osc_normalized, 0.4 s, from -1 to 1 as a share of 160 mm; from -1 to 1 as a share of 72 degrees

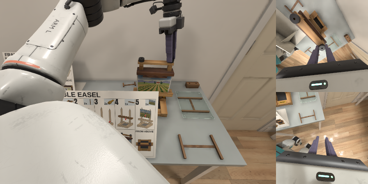R 347 -236 324, 32 14 -94, 39 -92 0, 28. L 584 305 312, 4 -19 -98, 98 20 1, 27. Base. Head 46 43. Camera 128 59 556, 51 52 -68, 72 -70 0

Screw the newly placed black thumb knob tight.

[0.000, 0.000, 0.000, 0.000, 0.000, 0.000, 0.57, 0.000, 0.000, 0.000, 0.002, 0.002, 0.000, 0.35, 0.000, 0.000, 0.000, 0.000, 0.000]
